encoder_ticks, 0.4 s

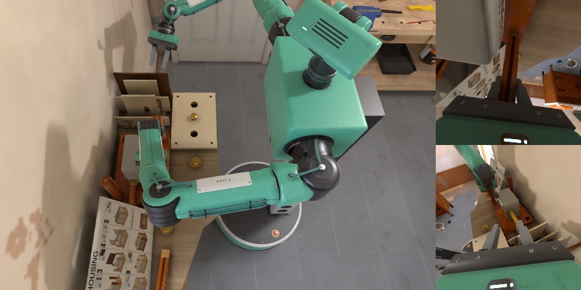R joints 57 79 -66 109 -48 48 -65, 545 -311 365, 27 80 -53, 95 -32 0, 41. L joints 87 10 -117 87 -100 103 -11, 557 123 203, 0 66 -75, -100 0 1, 31. Torso joints 860. Base. Camera 372 506 1283, -6 -44 -90, -100 3 5
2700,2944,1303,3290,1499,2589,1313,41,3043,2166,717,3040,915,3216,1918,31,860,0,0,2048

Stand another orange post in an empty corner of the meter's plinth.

2701,2943,1303,3289,1499,2591,1315,41,3031,2171,712,3040,901,3194,1914,22,859,0,0,2048
